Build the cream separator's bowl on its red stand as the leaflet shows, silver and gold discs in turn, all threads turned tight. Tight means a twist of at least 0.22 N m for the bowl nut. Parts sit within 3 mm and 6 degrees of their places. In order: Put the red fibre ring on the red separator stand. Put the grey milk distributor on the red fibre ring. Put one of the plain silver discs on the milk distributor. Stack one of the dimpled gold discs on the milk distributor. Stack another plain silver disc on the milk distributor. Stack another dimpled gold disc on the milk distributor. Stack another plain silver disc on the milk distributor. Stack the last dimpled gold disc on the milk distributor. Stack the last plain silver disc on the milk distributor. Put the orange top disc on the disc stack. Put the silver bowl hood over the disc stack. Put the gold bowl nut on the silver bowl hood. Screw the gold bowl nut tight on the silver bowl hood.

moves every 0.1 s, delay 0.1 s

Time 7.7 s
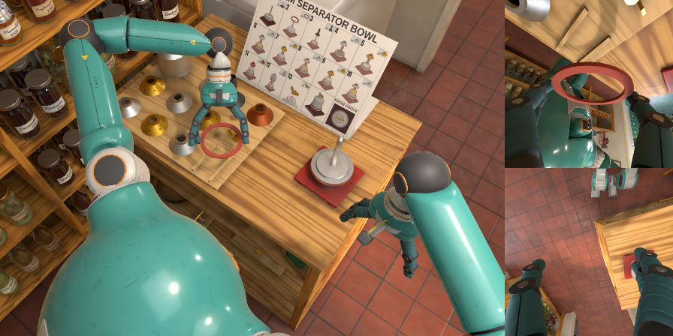C558 R562686326500600500437500578126t500425646i512574647m488574647e578644255 L485718410500581441600505507112t500565647i512443649m488428647e411662435

L556474492500492500500
L559480491500492500500
L560482491500492500500
L560482492500492500500
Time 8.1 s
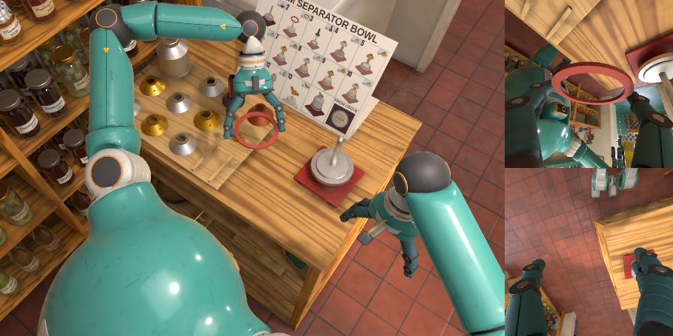C558 R562686326500600500437501578126t500425646i512574647m488574647e578644255 L509706407506581442598506518112t500565647i512443649m488428647e430656437

L559482492500492499500e549489490
L559483492500492499500e549489486
L559483492499492499500
L557487492499492499500
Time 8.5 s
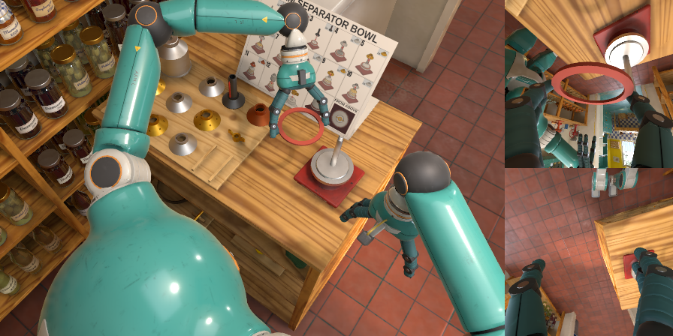C558 R562686326500600500437501578126t500425646i512574647m488574647e578644255 L535698404513581443595506530112t500565647i512443649m488428647e452651433

L548500493500493499500
L535516495500494499500
L519530498500495500500
L506537500500496500500
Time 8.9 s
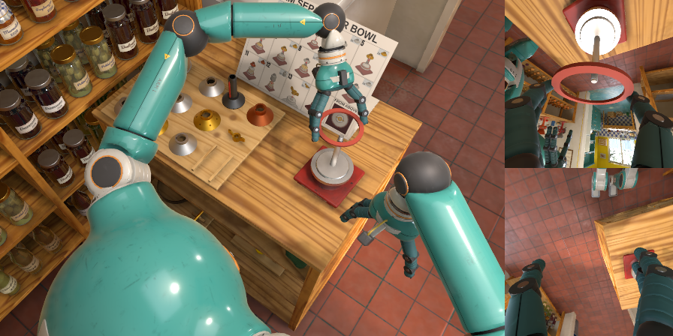C558 R562686326500600500437500578126t500425646i512574647m488574647e578644255 L556698401519580443592506539112t500565647i512443649m488428647e470653428

L500541500
L499541500499498499500e498514507
L500541500
L500539501
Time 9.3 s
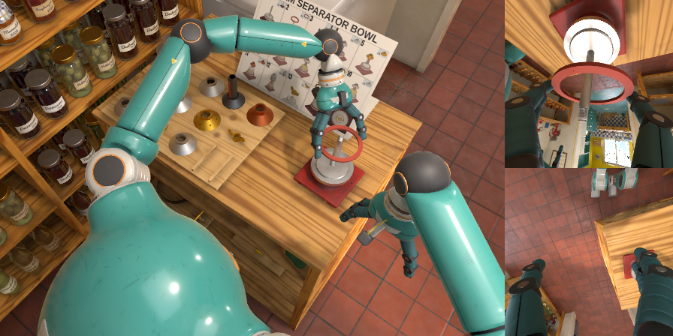C558 R562686326500600500437500578126t500425646i512574647m488574647e578644255 L557715401521580444590506543112t500565647i512443649m488428647e471659430

L500533500
L500524500
L499514499
L500506500
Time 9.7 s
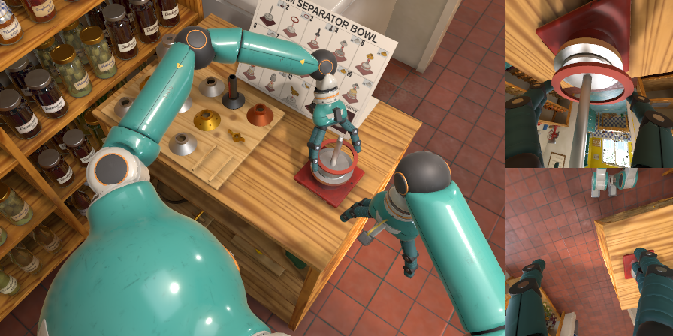C558 R562686326500600500437500578126t500425646i512574647m488574647e578644255 L557729401522580443590506543112t500565647i512443649m488428647e472666432

L500501500501500500500
hold
hold
L500500501
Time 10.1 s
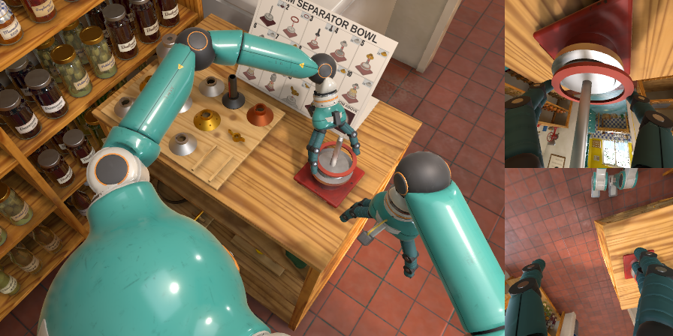C558 R562686326500600500437500578126t500425646i512574647m488574647e578644255 L557730401522580444590506543112t500565647i512443649m488428647e472666432

hold
hold
L497502496
L495504494
L496503495
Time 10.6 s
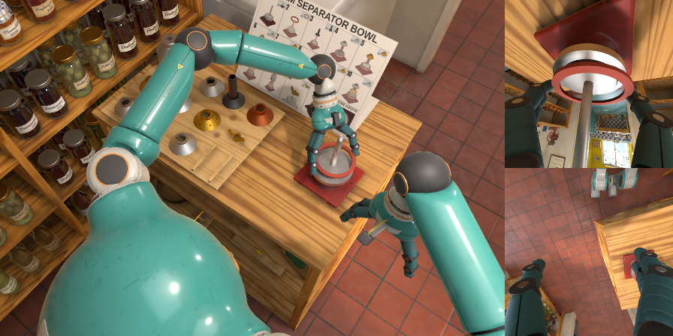C558 R562686326500600500437500578126t500425646i512574647m488574647e578644255 L557731400522580444590506543112t500565647i512443649m488428647e471666432

hold
L500503500
L500506501
L500507500
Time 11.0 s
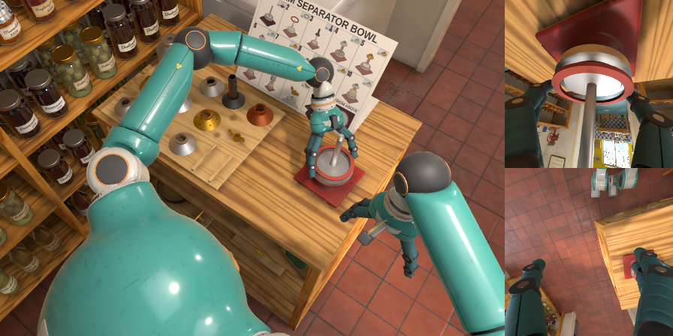C558 R562686326500600500437500578126t500425646i512574647m488574647e578644255 L556732399522580444590506543112t500565647i512443649m488428647e471666432

L500506500
L500504500
L500502500
hold
